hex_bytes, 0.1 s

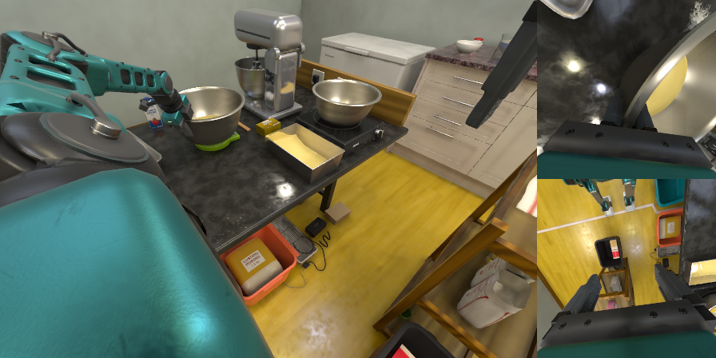R 215 85 136, 0 100 0, -62 0 79, 94. L -278 410 693, 10 91 40, 18 -41 90, 19. Camera 545, 0 68 73, 100 0 0

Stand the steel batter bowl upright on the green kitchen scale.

800800800800800800000800800800800800800FE2
